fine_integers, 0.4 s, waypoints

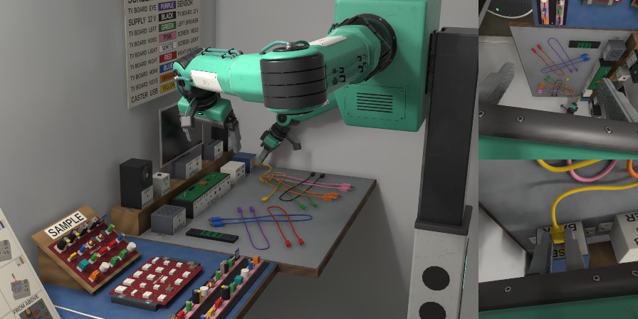R 604 -668 45, 52 -1 -85, 1 100 -1, 16. L 375 307 390, 3 -51 -86, 99 -11 9, 110. Base. Camera -228 1705 803, 35 -89 -29, -93 -36 1
60354,-66798,4510,133,25961,-163,1566,37516,30686,38989,20188,17698,-4549,11000,0,0,0

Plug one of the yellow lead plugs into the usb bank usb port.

61837,-66794,4518,157,25698,-143,1,37641,30681,38951,20187,17705,-4570,11000,-5,2,0
